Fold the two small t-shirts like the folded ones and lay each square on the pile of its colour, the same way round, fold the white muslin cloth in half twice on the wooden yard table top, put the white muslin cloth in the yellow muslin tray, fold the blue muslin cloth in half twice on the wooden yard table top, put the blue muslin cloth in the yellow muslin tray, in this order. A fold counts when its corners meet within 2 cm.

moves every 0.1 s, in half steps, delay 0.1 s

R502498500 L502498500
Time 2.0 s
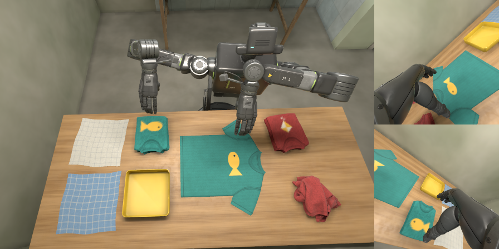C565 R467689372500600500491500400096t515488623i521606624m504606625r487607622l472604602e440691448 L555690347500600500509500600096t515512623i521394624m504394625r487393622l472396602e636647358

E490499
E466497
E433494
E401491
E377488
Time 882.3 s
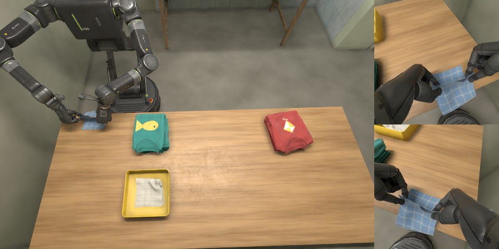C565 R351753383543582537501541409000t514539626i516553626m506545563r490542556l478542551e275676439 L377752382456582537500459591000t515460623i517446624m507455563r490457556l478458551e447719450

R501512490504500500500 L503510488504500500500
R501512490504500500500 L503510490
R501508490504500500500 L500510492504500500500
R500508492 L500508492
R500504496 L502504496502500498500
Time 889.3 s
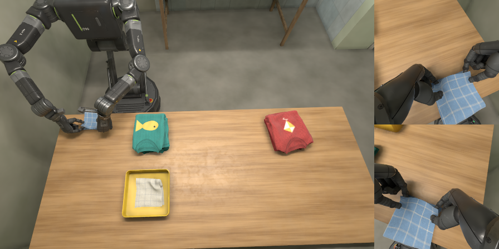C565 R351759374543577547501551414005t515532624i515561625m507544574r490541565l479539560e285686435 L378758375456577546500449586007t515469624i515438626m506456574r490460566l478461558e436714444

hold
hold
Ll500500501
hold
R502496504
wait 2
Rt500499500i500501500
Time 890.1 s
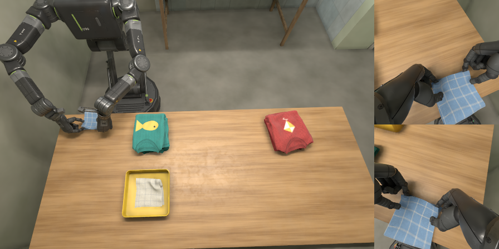C565 R351759375543577547501551414011t515529624i515565625m507544574r490541566l479539560e285686435 L378757375456577546500449586011t515471624i515435626m506456574r490460566l479461560e436714444

R500496498 L500496500t501501500
R498496494t500498500i500502500 L500496496t501502500i500498500
R498496492 L503494490t500502500
R499494490t500498500i500502500 L503492488t500502500i500497500
R499490486 L501488486
R497488484t501498500i500502500 L501486484t500502500
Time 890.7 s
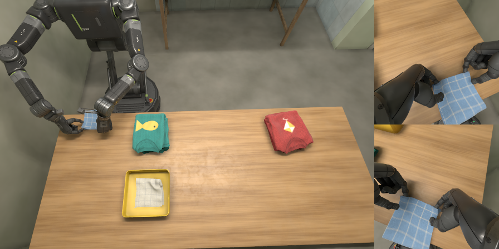C565 R351758373543577547501551414014t515527624i515567625m507544574r490541566l479539560e286687434 L378757373456577546500449586014t515473624i516433626m506456574r490460566l479461560e434713443

R497486486 L501484484
R497482486t500498500i500502500 L501480484t500502500i500498500
R499476488e516490493 L501476486
R499474490e514488495 L503476490i499498500
R500472492500500500500e512490497 L502474492
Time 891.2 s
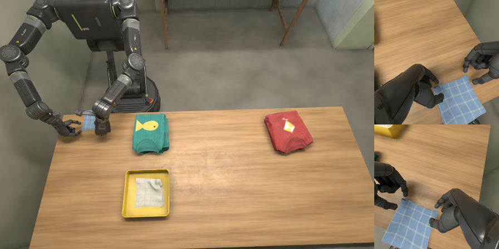C565 R350755368543577547501551414017t515524624i515569625m507544574r490541566l479539560e289686433 L378753368456577546500449586017t515476624i516431626m506456574r490460566l479461560e430707440

R500472494e510492497 L502474494
R500476496 L500476498
R500480500 L500482500
R500482502 L502484502
R500486502 L502486502
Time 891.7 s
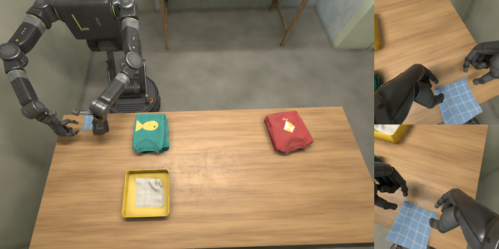C565 R350749366543577547501552414018t515524624i515569625m507544574r490541566l479539560e290683433 L378747366456577546500449586018t515476624i515430626m506456574r490460566l479461560e428703439

R500490502
hold
hold
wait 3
L502498504
hold
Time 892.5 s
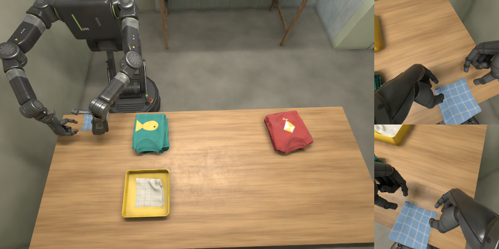C565 R349747366543577547501552414018t515524624i515569625m507544574r490541566l479539560e290682433 L378746366456577546500449586018t515476624i515430626m506456574r490460566l479461560e428703439

hold
hold
R502494508494500500500t500499500i500501500 L499492510494498500500t500501500
R501488516488500499500 L501488518488498499500
R501484520484500501500 L501488522486500499500e545524514
R501484522484500501500 L501488524484500501500e543520514
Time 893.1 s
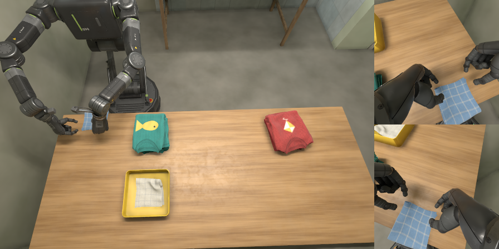C565 R350747367543579544501548412019t515523624i515570625m507544574r490541566l479539560e287681434 L378745368456579542499452588018t515476624i515430626m506456574r490460566l479461560e433706440

R501484522484500499500 L499486524484500501500
R501484524482500499500 L499486526482500501500t500501500i500499500
R500486528478500499500 L498488528480500501500
R502482530476500499500t500499500i499501500 L500486530478500501500
R502482532476498501500e471464518 L500484534476500499500
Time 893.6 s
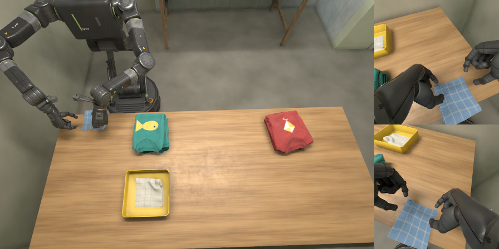C565 R350743372543585530501533405019t515523624i515570625m507544574r490541566l479539560e276674438 L378742373456585529499467595019t515477624i515429626m506456574r490460566l479461560e445712445

R502484536474498501500 L500486538474500499500t500501500i500499500
R500484538472500498500 L500488540470500500500
R502488542470500498500t500499500i500501500 L500490542470500500500i500499500
R501490546468498500500 L497492546468498500500
R501492548466498498500t500499500i500502500 L497494548466498498500t500501500i500499500
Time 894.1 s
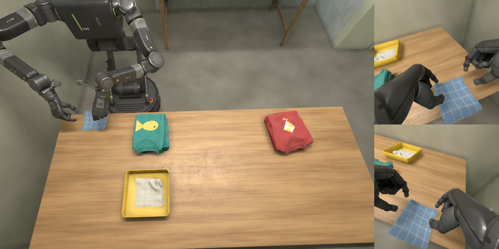C565 R350740381543590508502508400020t515522624i515571625m507544574r490541566l479539560e267667444 L378739382456590506498493600021t515478624i515428626m506456574r490460566l479461560e456719454

R501496548464498498500t500499500 L497496552466500498500
R501500550462498498500t500498500e465556522 L497498552464500500500t501502501i500499500
R501500552462498498500e469556522 L497502554464500500500
R501500554462500498500i500501500e473556523 L497502556464498498500t500502500i499498500e521534549
R499502554464500498500 L497504556464498498500i500499500e517536551
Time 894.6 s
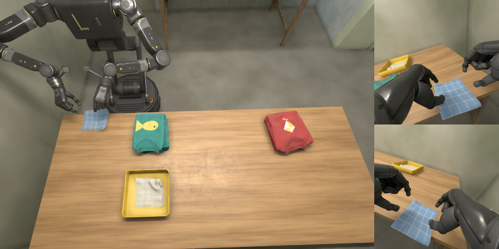C565 R350739393544587480504476403023t515520624i515573625m507544574r490541566l479539560e257678450 L377739394457587476497525597023t515480625i515427626m506456574r490460566l479461560e464728465

R499502552464498498500t500499500i500501500 L497504552464500498500i500499500
R499506548466498498500 L497506548466500498500i500499500
R500506544468500498500t500498500i500501500 L498504544468498500500t500501500
R502508540470500498500 L498506540470500500500i500499500
R500508534470500500500i500502500e502540508 L500506536472500498500t500501500i500499500
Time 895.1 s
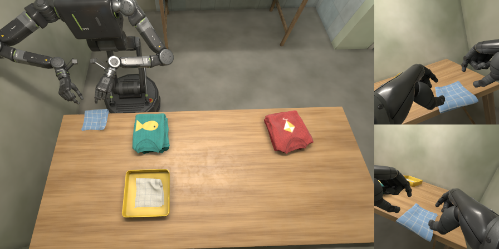C565 R350739405546576454503447415025t515519624i515574625m507544574r490541566l479539560e252693456 L376740406458576450496554584025t515481624i515425626m506456574r490460566l479461560e467738480

R500512530472500500500e506536504 L500510530474500499500
R503516524476500499500t500499500 L499516526476500499500t500501500i500499500
R503520522480500499500 L499520522478500499500e500518542
R501522520480500499500 L499522520480500499500t500501500i500499500
R499522516482500499500 L501522516482500499500
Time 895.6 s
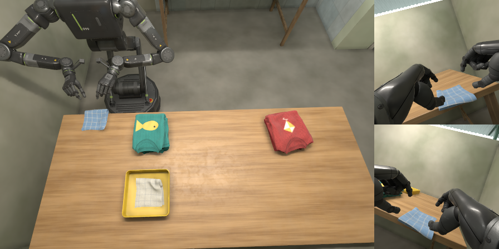C565 R350743412546563438503429430028t514518624i515576625m507544574r490541566l479539560e254703457 L376743413459563434497572570027t515482624i515424626m506456574r490460566l479461560e467744493

R499522514484500499500t500499500i500501500 L501522514484500499500t500501500i500499500
R501520514484500499500 L499518512484500499500
R501520512486500499500 L499518512486500499500
R502512506492500500500 L500512508
hold
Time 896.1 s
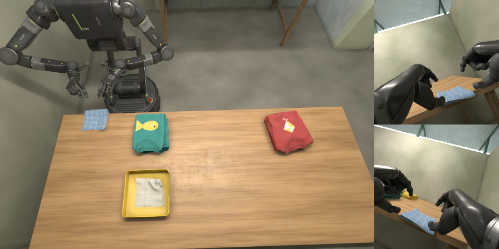C565 R350748416547553429502419442029t514517624i515577625m507544574r490541566l479539560e256711459 L376748417459553425498581558028t515483624i515423626m506456574r490460566l479461560e466748502

R500498500
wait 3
L502498498
R500500498 L502498496
hold
hold
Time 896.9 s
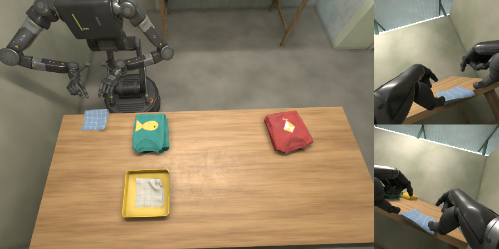C565 R350748416547552428502418442029t514517624i515577625m507544574r490541566l479539560e256711459 L376748417459552425498582558029t515483624i515423626m506456574r490460566l479461560e466748502

R502498500 L500500500
hold
R500502498498500500500t501499500i500501500 L500502498498500500500t501501500i500499500
R500510496494500500500 L500508496494500500500
R500518496492500500500t500498500i500501500 L502514494492500500500t500502500i500498500
R500520494492500500500 L502516494492500502500
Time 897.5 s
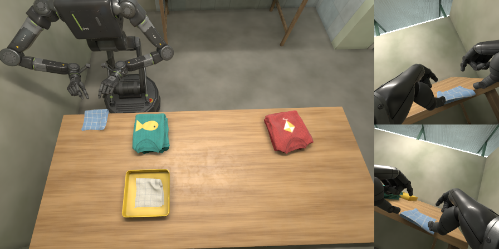C565 R350750415547550427502417445030t515516624i515578625m507544574r490541566l479539560e257712459 L376750416460550423498583555030t515484624i515422626m506456574r490460566l479461560e465748502

R498518492492500500500t500498500i500502500 L502516494492500502500t500502500i500498500
R498518492492500500500e512508495 L500518492492500500500
R498520492492500500500t500498500 L500518492492500500500t500502500
R501522490490500499500 L503518490490500499500i500499500
R501522488490500499500t500498500i500502500 L503520490490500499500t500502500i500498500
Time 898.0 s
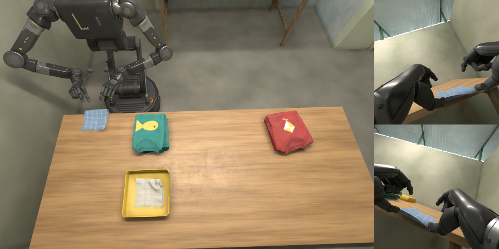C565 R350755413547544423502413451033t515514624i515580625m507544574r490541566l479539560e260715458 L376754414459544420498587549033t515486624i515420626m506456574r490460566l479461560e464749503

R501520488490500499500 L503520488490500499500
R501522488490500499500t500498500i500503500 L501520486488500499500t500502500i500498500
R501524486488500499500 L501520486486500499500
R501524484486500499500t500497500i500502500 L501522486486500499500t500503500i500498500
R501524484486500499500 L503522484488500499500t500502500
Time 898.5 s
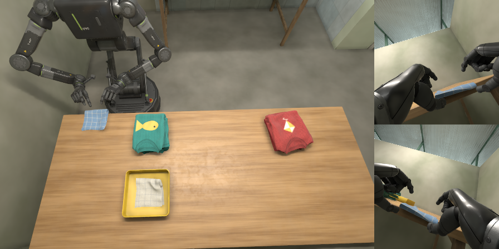C565 R350761409547535419501408461037t515511624i515583625m507544574r490541566l479539560e264720458 L377760410460535415498592539037t515489624i515418626m506456574r490460566l479461560e462750501

R503520484488500499500 L501518482488500499500i500498500
R501512480488500499500 L501512480488500499500
R501506478490500501500e519506489 L501506476490500499500
R502504472492500502500e519502487 L502504472492500500500
R502502470492500500500 L502502472494500500500
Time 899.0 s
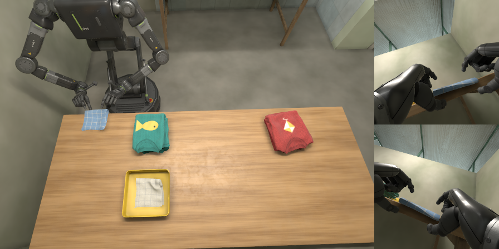C565 R350765404548526416501404471039t514509624i515584625m507544574r490541566l479539560e269724457 L377763405460526412499596529039t515490624i515416626m506456574r490460566l479461560e458751496

R501500474494500500500 L501500474494500500500
R501498482494500500500 L501500482492500500500
R500496492492500500500 L500496492490500499500
R500494498490502499500t500502500i500499500 L502496498492500500500t500498500i500501500
R500490502490502499500 L502492502490500499500t500491500i500507500m500500499r500500498l500500499
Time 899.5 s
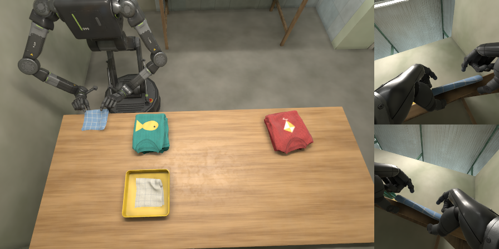C565 R350765398548520415501403477039t514509624i515584625m507544574r490541566l479539560e273725455 L377763400460520411499598522039t515490624i515416626m506456574r490460566l479461560e455750491

R502486502490500499500t501503500i501497500 L500488502490500499500t500497500i500504500m500500501r500500499l500501500
R502484502490500499500t501509500i501491500m500500498r500500499l500500499 L500486502490500499500t500494500i500505500m500500499
R500486502490500499500t500501500i500499500m499500500r500499500l501500500 L500488502492500500500t500501500i500500499m500500501r500500501l501500500
R500488502492500500500t500507500i500494500m500500499r500500499l500500499 L500490502492500500500
R500488502494500500500t500500501i500501500m500500501r500500501l500500501 L502492502494500500500t500501500i500501500
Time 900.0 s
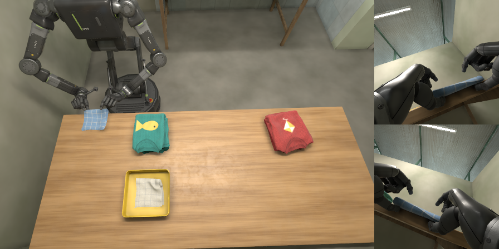C565 R350762399547512413501401486031t515515624i515578625m506544574r490540566l479539559e274726455 L377760400460513409500599514031t515484624i515421625m506456574r490460566l479461559e455750489

R502488502494500500500t500503500i500496500r499500500l500499500 L500492502494500500500t500499500
R500490502t500508499i500491499m500500498r500500498l500500498 L500492502494500500500t500498500
R500490502496500500500t500501499i500500501m500500501r500500501l501500500 L500492502t501491499i501508499m500500498r500500499l500500499
R500490502496500500500t500502500i500499500m500500501r500500501 L502494502496500500500t500499500i500501500m500500499r499500500l500500501
R502492502496500500500t500497500i500504500l500500501 L500494502t500494499i500507499r500500499l500500499
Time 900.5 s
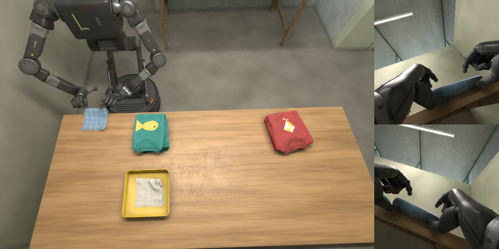C565 R350759399547509412500400490024t515520624i515573625m506544574r490540565l479539559e273726455 L377759400460509409500600510024t515480624i516426625m506456574r490460566l479461559e455750488

R500492502496500500500t500500501i499500500 L500494502496500500500t499501500i499499500m500500501r500500501l500500501
R500492502 L500492502t500497500i500503500r501500500l500500499
R500494502498500500500t500501500 Lt500502501i500498501r500500501l500500501
hold
Ri501500500
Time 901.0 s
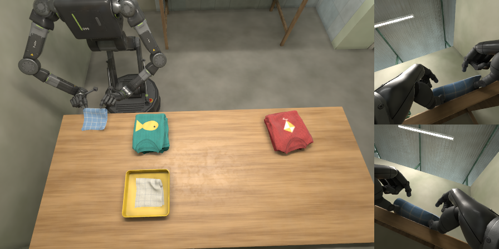C565 R350758399547507412500400493025t515519625i514575625m506544574r490540566l478539559e273725455 L377757400460507409500600507023t515480624i515427625m506456574r490460566l479461559e455750488

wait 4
R500498502
hold
hold
Ri500499500 L500498500504500500500t500499500
L500498500508500500500i500501500
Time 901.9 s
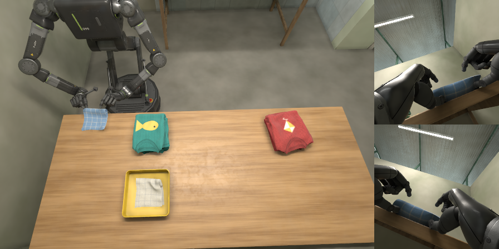C565 R350758399547506412500400493025t515519624i515575626m506544574r490540566l478539559e273726455 L377758400460507409500600508025t515481625i515426626m506456574r490460566l479461560e455750488

Rt500505499i500495499m500500499r500500499 L500498500514500501500
R502500502502500500500t500502500i500498500m500500499r501500500 L500498498520500501500t500498500i500502500
Rt500503500i500496500r500500499 L502498494528498502500
R500500502502500500500t500508499i500492499m500500497r500501498l501500498 L502498494532500502500t500497500i500503500
R500500500502500500500t499500500i500499500m500500501r499500500l501500500 L502496494532500502500t500495499i500506499r500500499l500500499
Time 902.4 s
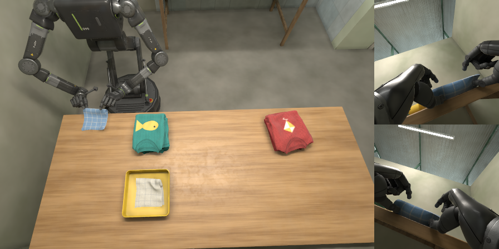C565 R351758399547507412500400492020t516523624i516571625m506544573r490540565l478539559e273726455 L377758399460523411499597526022t515479625i516428626m506456574r490460566l479461560e457750491

R500502500502500500500t500505499i500495499m500500499r500500499l500500499 L500496494532500502500t500498500i500502500
R500502500502500500500t500497501i500503501m500500502r500500502l500500501 L500496496528500502500t500499500
Rr500500501 L500498496524500501500i499500500l501500500
R500500502502500500500t500498501 L500498498518500501500r500500501
L500498498512500501500
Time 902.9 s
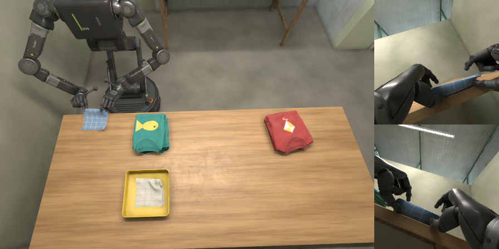C565 R350759399548509412500400490017t515524624i516569626m506543574r490540566l479539559e273726455 L377759398460544420498587549018t515476625i515430626m506456574r490460566l479461559e459750495

Ri499500500 L500498500506500500500
hold
hold
hold
R500500500t500502499i500497499 L502502502t500497500i500502500
R500504500t500508498i501491498m500500499r500500499l500500499 L500504502t500492498i501507498m500500499r500500498l500500499
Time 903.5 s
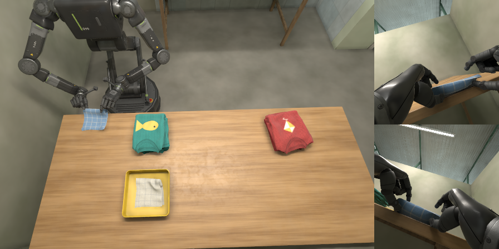C565 R350759399548509413500401489018t515524625i515570626m506543574r490540566l479539559e273726455 L377759398459548422498585553018t515476625i515431625m506456574r490460566l479461559e459750495

R502506502t500505500i500494500m500500501r500500501l500500501 L500504504t500495500i500505500m500500501r500500499l500500501
R502506502t500502501m500500501e506500496 L500504504t500496500m500500501l500500501
R500504502t500501501i500498501r500500501l500500501 L502504506i500501501m500500501r500500501l500500501
R500504502t500503500i501495500 L500504504t500497500i501504500
R500506502t500505500i501494500 L500504504t500496500i501505500
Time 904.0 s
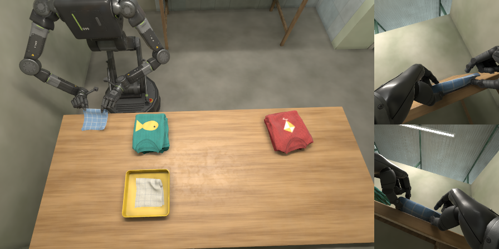C565 R350761399548509413500401489009t515530624i515563626m507543575r490540567l478539560e274726455 L377760399459548422498585553008t515470624i515436625m506457575r490460566l479461560e459750496

R500506502t500505500i501494500 L500504504t500496500i500505500
R500504502t499504500i500495500 L500504504t500496500i500505500
R500504502t499504500i500494500 L500504504t499496500i500505500
Rt500504500i501494500 Lt499496500i500505500
Rt500505500i501494499 Lt500496500i501505500
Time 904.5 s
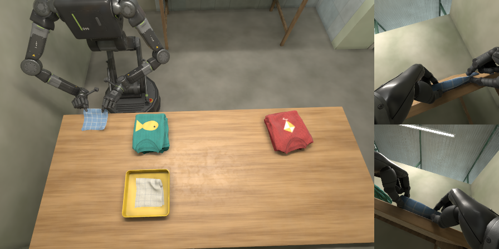C565 R350762400547509412500401490000t515536625i516555626m507543575r490540567l478539560e275727455 L377762399459548422498585553000t515464624i516444626m506457575r490460566l479461560e459751496

R502498500t500506500i501493498 Lt500495500i501506500
Rt500505499i500497499 Lt500495500i501506499
Rt501512496i502488496m500500498r500500498l501500499 Lt500493500i501507498
Rt502520493i503481493m500500497r500500497l501500497 Li500504499
Rt503525490i505476489m500500497r500500497 Lt501487496i502512496m500500498r500500499l500500499
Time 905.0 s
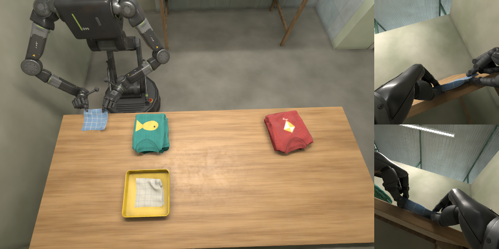C565 R351762400547509413500401489000t515536625i517552626m507544574r490540566l479539560e275727455 L377762399459548422498585553000t514462626i517447626m506457575r490460566l479461560e459751496

Rm500500497r500500497l501500497 Lt502479492i503520492m500500497r500500497l501500497
Rm500500497r500500497l501501497 Lt503475489i505525489m500500497
Rm500500497r500500497 Lm500500497r500500497l501500497
Rm500500497r500500497l500500498 Lm500500497r500500497l501500497
Rm500500497r500500497l500500498 Lt503475490m500500497r500500497
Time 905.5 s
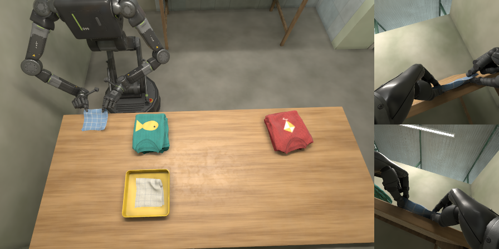C565 R351762400548509413500401489000t514536625i516552626m507544569r490540561l479540555e275727455 L377762399459548422498585553000t514462626i516447626m506456571r490460562l479461556e459751496

Rm500500497l500500498 Lm500500497r500500497l500500498
Rm500500497r500501498l500501498 Lm500500497r500500497l500500498
Rm500500497r500501498l500501498 Lm500500497l500500498
R500494500504500500500m500501498 L500496500m500500497r500499498l500499498
R500490498508500500500r500501499l500501499 L500490500m500500497
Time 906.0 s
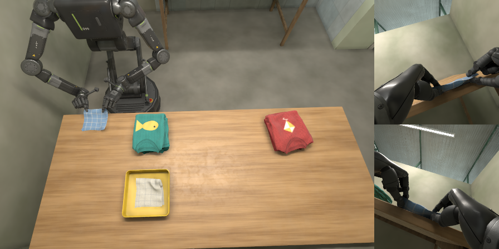C565 R351762400548510413500401489000t514536625i516552626m507544564r490541557l478541552e275727455 L377762399459548422498585553000t514462626i516447626m506456566r491460558l479461553e459751496

R500484496512500501500m500501499 L500486498m500499498l500499499
R500484496514500501500r499502499 L502486498502500500500m500499498r499499499l500499499
R500482496514500501500 L502486496
R500482496514500501500 L500484496502500500500r500499499l500499499
R502480496514500501500 L500482496502500500500r500498499
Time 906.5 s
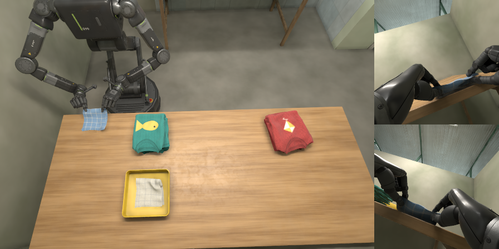C565 R351759399547520414501403478000t514536625i516552626m507545563r490543556l478542551e271723455 L377759398459548423498584554000t514462626i516447626m506455563r490459557l478459551e459750496

R500480494516500501500 L500480494502500500500
R500478492518500501500 L500480492504500500500
R503476490518500501500e482468493 L500478492504500500500
R503472488520500501500e482464491 L503476488506500500500
R503474486522500501500 L503476486508500500500
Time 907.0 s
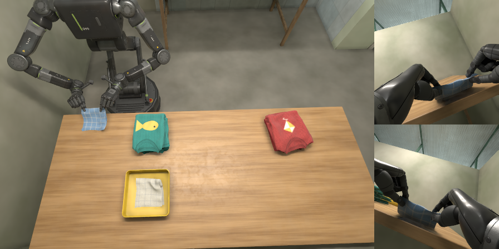C565 R351754396547533418501407463000t514536625i517552626m507545563r490543556l478542551e266717454 L377754396459551424498583556000t514462626i516447626m506455562r490457556l478458551e460749494

R501472484524500503500 L503472484510500501500
R501468482524500503500 L503470482512500499500
R501466480524500501500 L503468480514500499500
R503466476526500501500 L503468478516500499500
R503462474526498503500e489450489 L503464476518500499500
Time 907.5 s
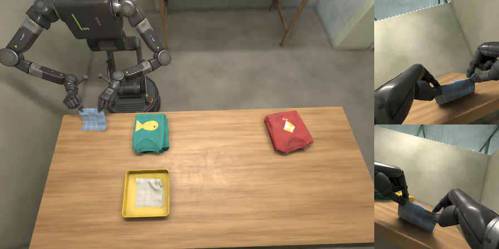C565 R351748392547551428503418443000t514536625i517551626m507545563r490543556l478542551e261708453 L378747392459559430498576565000t514462626i516447626m506455562r490457556l478458551e462745486

R503462474526498503500e491446487 L503462474518500499500
R504460472526500503500e495446488 L505462474518502499500
R506456470526500503500e497444488 L505458474518502501500
R506454470526498503500i504478490e501440488 L505456474520502501500
R506456470526498503500 L506456472520502499500
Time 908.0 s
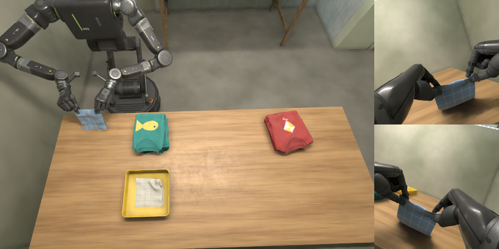C565 R352738384546568443505434425000t514535625i517551626m507545563r490543556l478542551e259694450 L378738385459570441499564577000t514462626i516447626m506455562r490457556l478458551e465734473

R504454468524498503500 L506454472520502499500
R506456470522498503500 L505456474518502499500
R505456474518498503500 L505456476516502499500
R505458476516498503500e517436491 L505456478516502499500e502446464
R503460478516498505500e518436493 L505460480514502499500e502448468
